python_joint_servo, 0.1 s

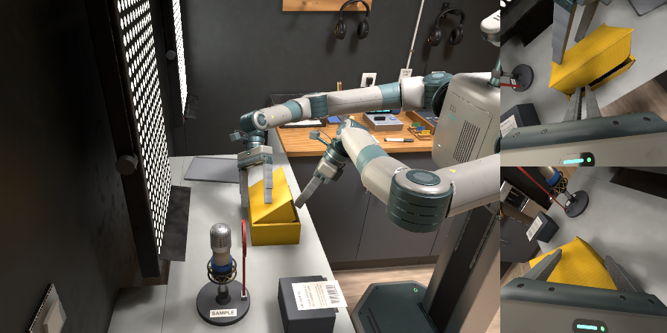R joints 75 22 -71 70 -77 66 8, 742 14 106, 3 68 -73, 53 -63 -56, 107. L joints 91 24 -94 119 -121 89 70, 611 42 117, 49 -1 -87, -39 -90 -21, 10. Torso joints 747. Base. Camera 853 892 754, -9 -86 -51, -100 10 1
right.servo_j([1.309, 0.388, -1.239, 1.220, -1.349, 1.156, 0.138])
right.gripper.move(0.107)
left.servo_j([1.586, 0.418, -1.639, 2.073, -2.107, 1.546, 1.214])
left.gripper.move(0.010)
torso.move(0.747)
base.move(0.000, 0.000, 0.000)

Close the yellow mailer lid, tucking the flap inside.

right.servo_j([1.338, 0.369, -1.283, 1.226, -1.399, 1.191, 0.106])
left.servo_j([1.573, 0.419, -1.648, 2.079, -2.129, 1.542, 1.221])
